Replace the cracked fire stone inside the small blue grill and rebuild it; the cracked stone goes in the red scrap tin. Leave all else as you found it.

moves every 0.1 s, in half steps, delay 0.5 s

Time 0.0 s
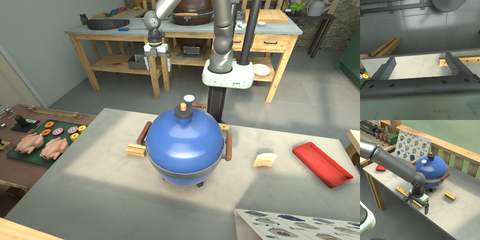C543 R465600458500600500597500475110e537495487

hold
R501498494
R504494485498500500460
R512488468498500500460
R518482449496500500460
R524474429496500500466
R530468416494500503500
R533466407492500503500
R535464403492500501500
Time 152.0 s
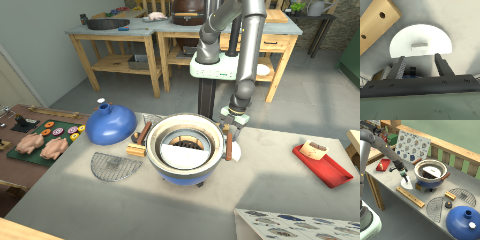C543 R545646372481597482570500429064e563518437

hold
hold
R500500500500500500460
R500500500500500500460
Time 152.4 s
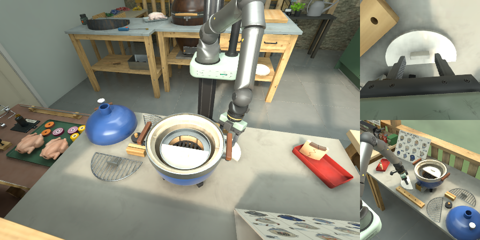C543 R545655372481597482571500429064e564524433

R500500500500500500460
R500500500500500500490
R500500500500500500490
R500500500500500500490
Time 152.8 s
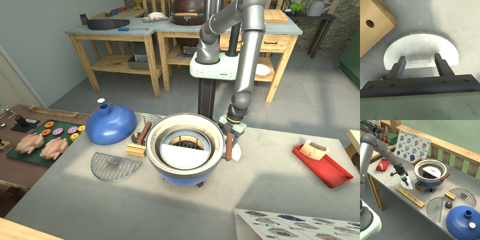C543 R545656372482597482571500429064e564525433

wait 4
R500494500
R500484500
R500470500
R500456500
R500436500
R500422500
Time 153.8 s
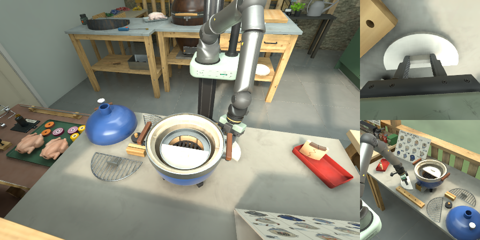C543 R545656372482597482571500429044e564525433

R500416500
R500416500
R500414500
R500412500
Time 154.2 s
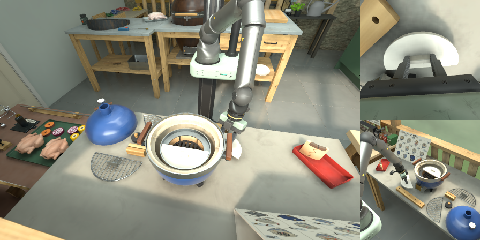C543 R545647372482597482571500429044e563518437

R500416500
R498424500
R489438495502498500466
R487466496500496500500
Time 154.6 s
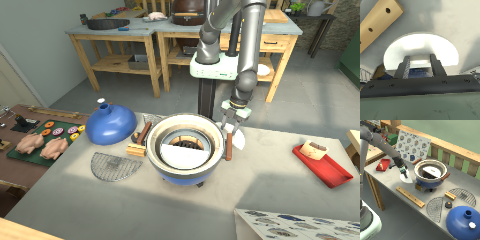C543 R545631372482597482571500429044e561507446

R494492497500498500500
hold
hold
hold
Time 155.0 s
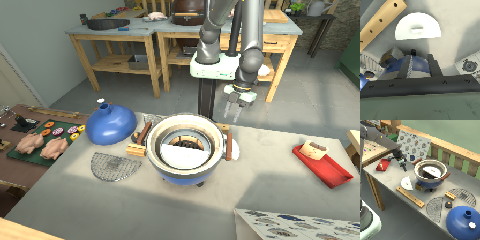C543 R545613372482597481571500429034e558499454

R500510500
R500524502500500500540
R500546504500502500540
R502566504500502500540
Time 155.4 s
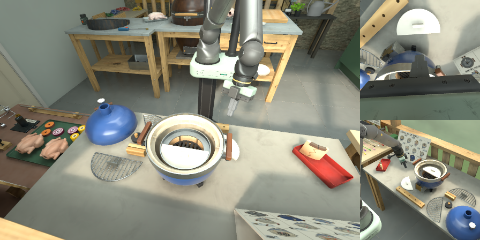C543 R543610371482597481572500430000e558498454

R502584504500502500528
R500594504500502500500
R501590506500504500500
R503574506
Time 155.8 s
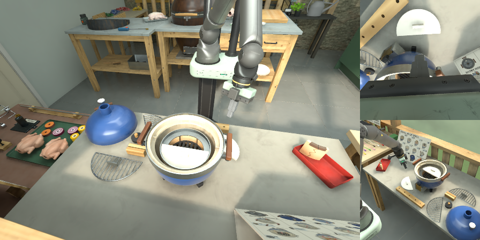C543 R543614372482597481572500430021e559501452

R502550504
R500532502
R500514500
R500504500
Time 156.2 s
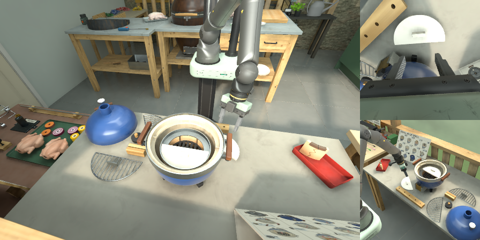C543 R544635373481597482570500428064e562510443

hold
hold
R500506500
R500516500
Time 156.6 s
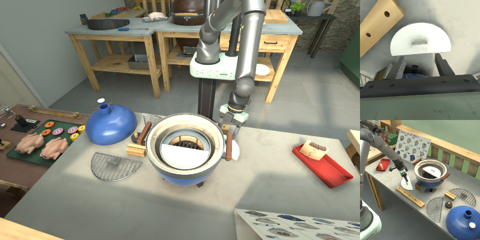C543 R544643373481597482569500428064e563515439

R500532500
R500544500
R500546500
R500540500
R500528500
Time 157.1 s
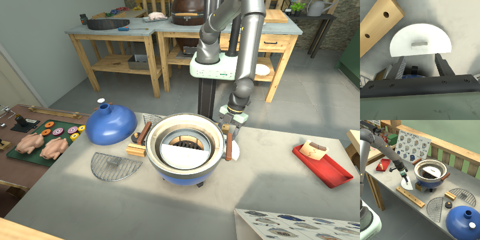C543 R544644373481597482569500428064e563516438

R500518500
hold
hold
R500500500500500500460
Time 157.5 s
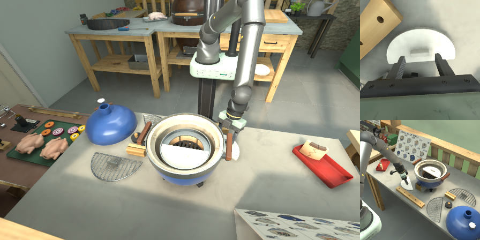C543 R544653373481597482569500428064e564523434

R500500500500500500460
R500500500500500500460
R500500500500500500490
R500500500500500500490
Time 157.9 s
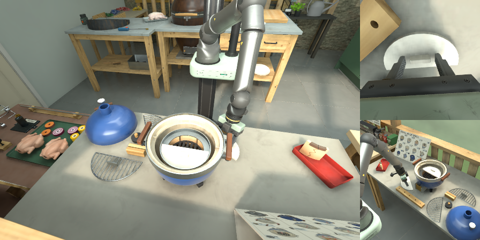C543 R544656373481597482569500428064e564524433

R500500500500500500490
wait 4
R500494500
R500484500
R500468500
R500454500
R500432500
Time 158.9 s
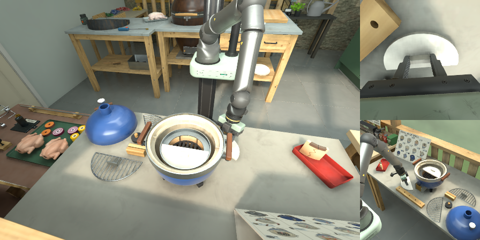C543 R544656373481597482569500428044e564524433

R500416500
R500410500
R500410500
R500410500
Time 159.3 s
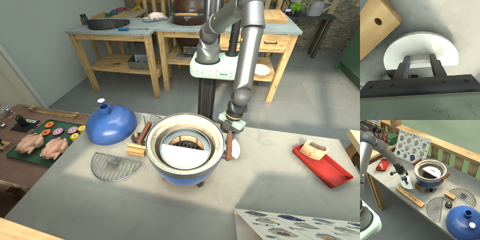C543 R544650373481597482569500428044e563520436

R498408498
R491406495500498500500
R479404491500494500500
R458416483500486500500
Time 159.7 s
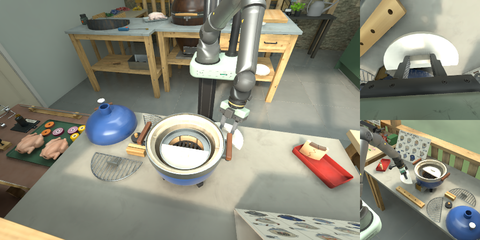C543 R544632373482597482569500428044e562508445

R438432473500478500500
R419456466500470500500
R407476461498466500500
R402500460498466500500
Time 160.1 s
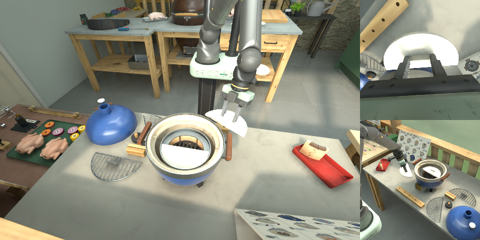C543 R541609372482597481572500431044e558498454

R405518461500466500500
R409538463500468500500
R417552468500470500500
R438560475498478500500
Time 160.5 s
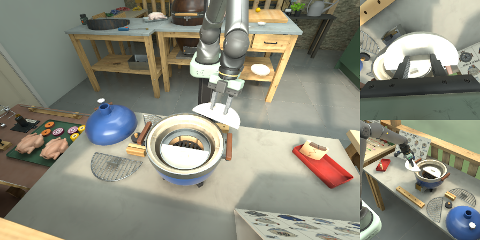C543 R522601364487597478586500449044e544496454

R462558485498486500500
R483544492
R496528497500498500500
R500512500
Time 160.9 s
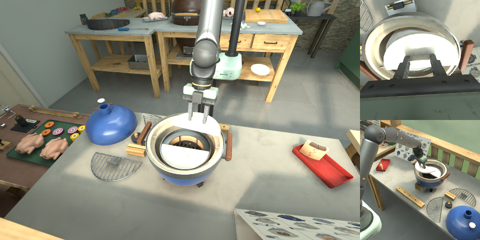C543 R505609357492597476595500469044e528504446

hold
hold
hold
hold
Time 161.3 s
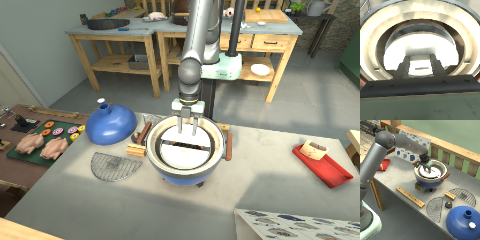C543 R500619355494597475597500475044e523510441

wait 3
R500508500498498500500
R500518500
R500520500
R500516500
R500508502
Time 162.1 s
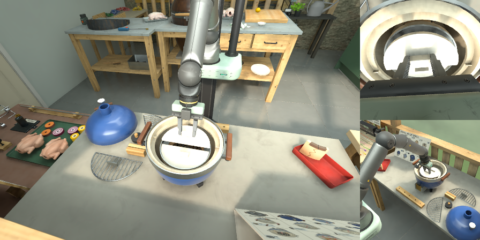C543 R500619355494597475597500475044e523510441

R500504504
R502504504
R502508502
R500512502
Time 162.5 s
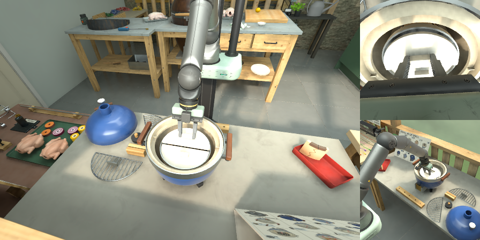C543 R500624355494596474597500476044e522512440

R500512502
hold
hold
hold
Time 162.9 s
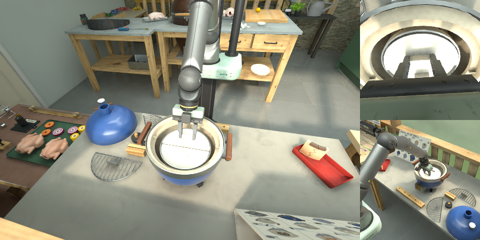C543 R500625356494596474597500476044e522512439

R500502500500500500520
hold
hold
hold
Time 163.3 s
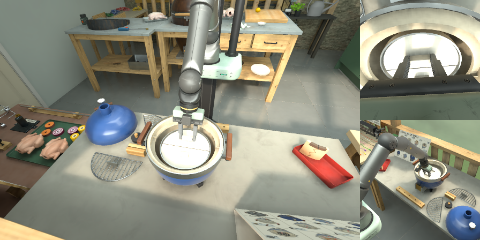C543 R500627356494597475597500476044e522513439

R500498500
R500490500
R500480500
R500464500
R496452499
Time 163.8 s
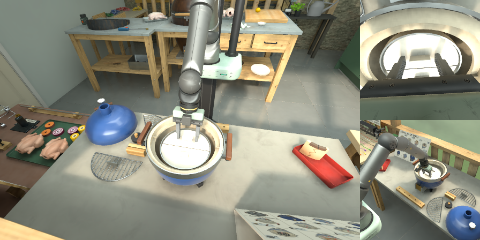C543 R500627356494597475597500476064e522513439

R485448496
R469454492500500500510
R445460483
R425466477
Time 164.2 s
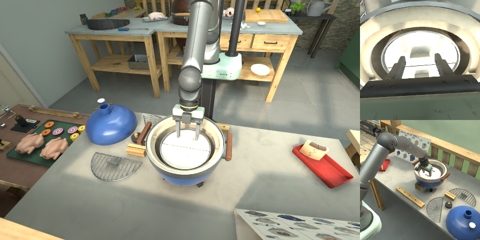C543 R500623356494597475597500476064e522511440

R412474475
R408480473
R406486471500502500500
R406490471
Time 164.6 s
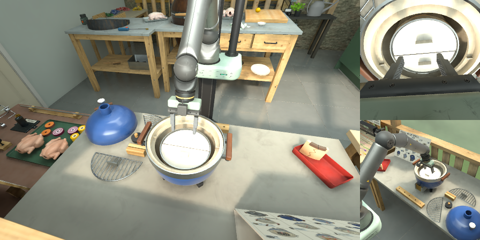C543 R491611353494596474597500476074e520509443

R406494471
R408494473
R421498478
R437500482
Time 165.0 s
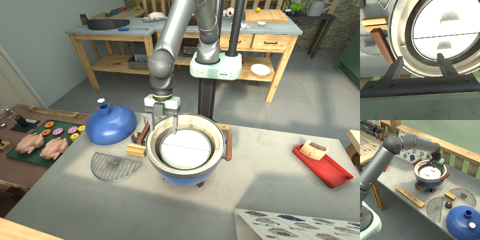C543 R470607347494597475597500475074e509517440

R458500485
R475500491
R489500495
hold
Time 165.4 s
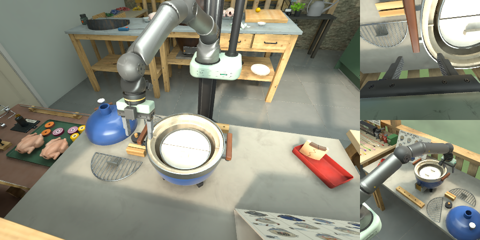C543 R453606342494597475597500475074e498532436

R500500500
hold
B500499500
B500491500
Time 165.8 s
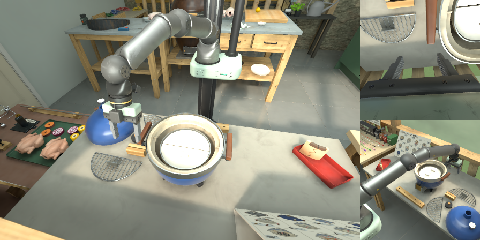C543 R447606340494597475597500475074e495541434

B500477500
B500462500
B500451500
B500448500
B500451500
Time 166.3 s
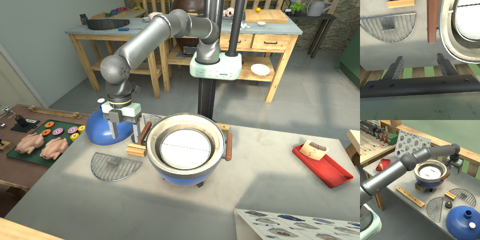C543 R446606340493597475597500475074e493541434

B500460500
B500474500
hold
hold
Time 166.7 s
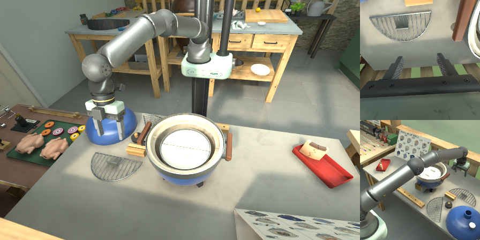C543 R427606345493597475597500475074e475540439

hold
hold
hold
hold
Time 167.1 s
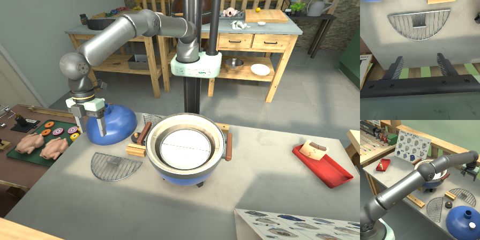C543 R414606349494597475597500475074e462541442

R500508500
R500520500
R500538500
R500554500
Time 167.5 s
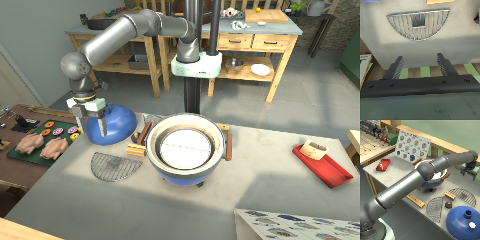C543 R416606348494597475597500475074e463541442

R500572498
R500584498
R500592500
R500590500
R500576500
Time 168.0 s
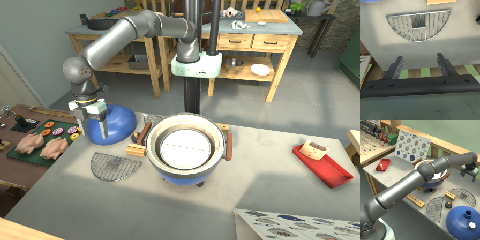C543 R415612348494597475597500475074e463543441

R500560498
R500540498
R500526500
R500512500
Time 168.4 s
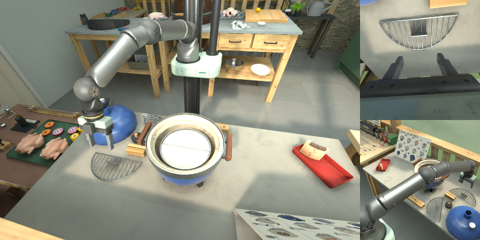C543 R415631348494597475597500475074e461552439

hold
hold
hold
R500506500
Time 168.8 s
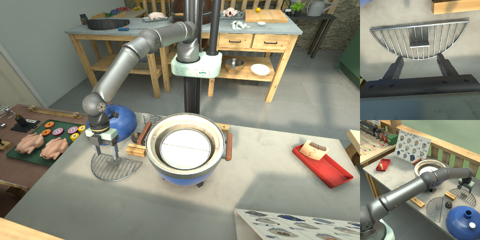C543 R415643348494597475597500475074e461558438

R500516500
R500532502
R500542500
R500544500
R500540500
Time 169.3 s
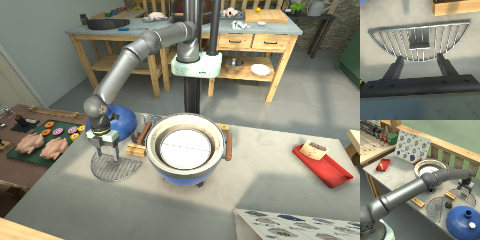C543 R415644348494597475597500475074e461559438

R500526500
R500516500
R500508500
hold
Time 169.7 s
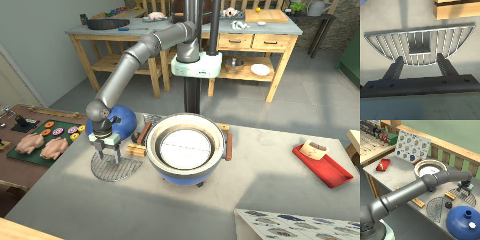C543 R415651348494597475597500475074e461565437

hold
R500498500500502500460
R500500500500502500460
R500500500500500500460
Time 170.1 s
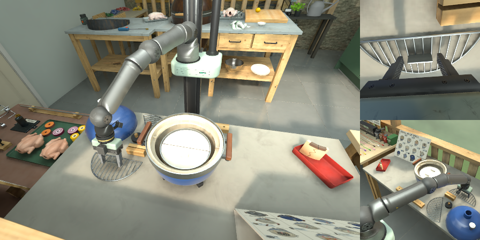C543 R415657348494597475597500475074e460569437

R500500500500498500490
R500500500500500500490
R500500500500500500490
hold
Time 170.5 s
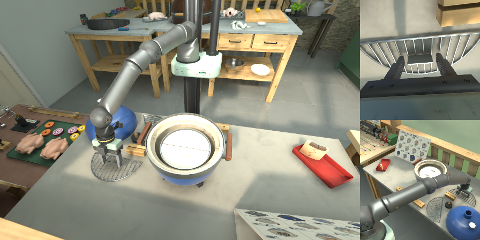C543 R415656348493597475597500474053e461569437

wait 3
R500494500
R500484500
R500468500
R500454500
R500434500
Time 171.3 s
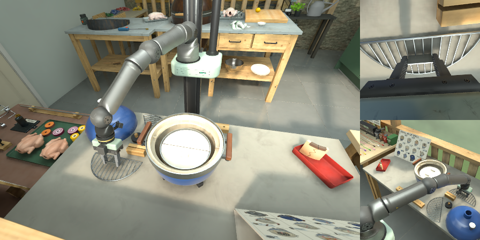C543 R415656348493597475597500475054e461569437

R500418500
R500410500
R500410500
R500408500
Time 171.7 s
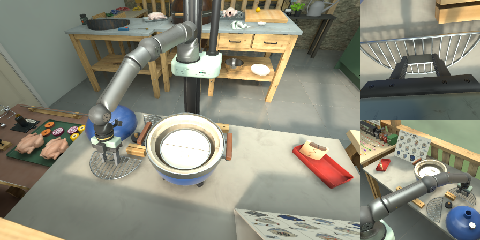C543 R415650348493597475597500475054e461563438

R502408500
R502412500
R506418499
R522426497
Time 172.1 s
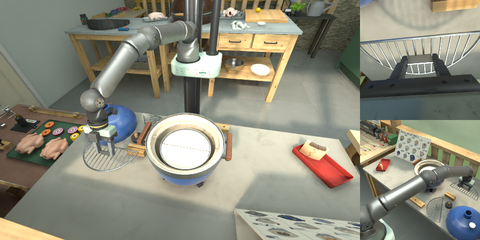C543 R415632348493597475597500475054e462551439

R543438493
R571450487
R591460485
R603470483
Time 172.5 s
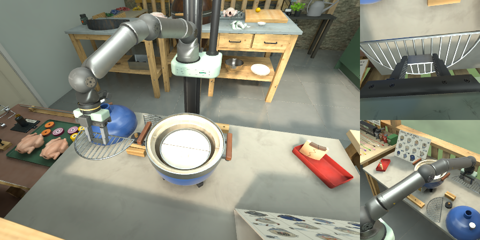C543 R416611348493597475597500475054e463542441

R607480483
R606488481
R608492480
R606496481500498500500
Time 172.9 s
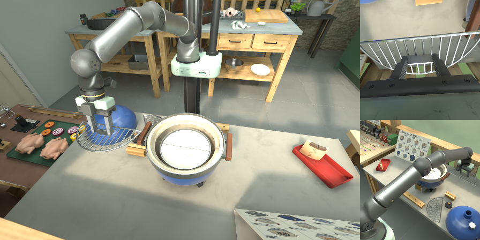C543 R433601345493597475597500475054e471531442

R607502483
R606506481
R606510481
R600518481
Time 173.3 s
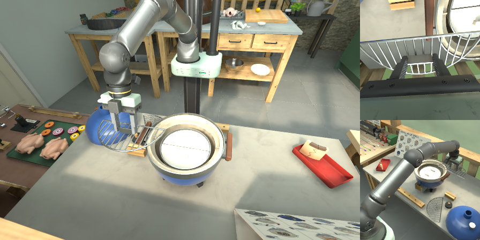C543 R457598341493597475597500475054e484524441

R593524484
R571530489
R547534492
R522532495
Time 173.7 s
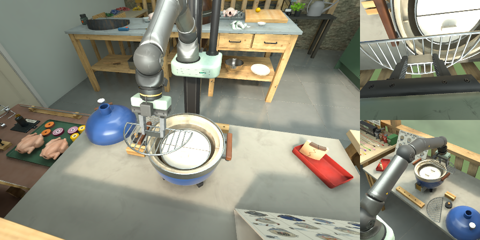C543 R478600337493597475597500475054e496523439

R506524499
R500512502
hold
R500498500
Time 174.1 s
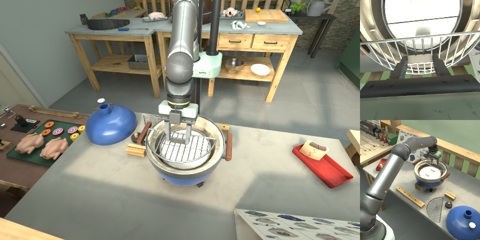C543 R493607335493597475597500475054e504527436

hold
R498500500
R500508500
R500516500
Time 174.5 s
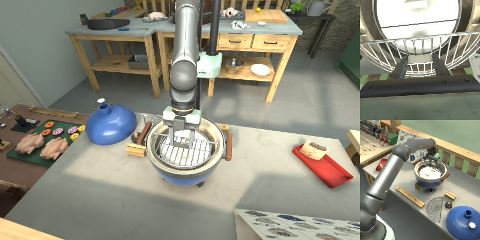C543 R494610334494597475597500475054e504528436

R500520500
R500516502
R500512500
R500508496
R498508496
R498508500
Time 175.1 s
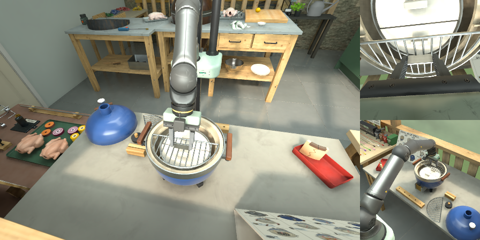C543 R494613334494597475597500475054e504529435

R500508500
R502508500
R502506500
hold
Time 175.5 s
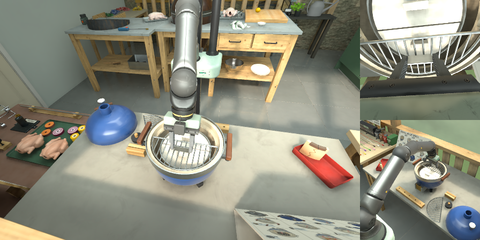C543 R494616334494597475597500475054e504531434

hold
R500502502502500500520
hold
hold
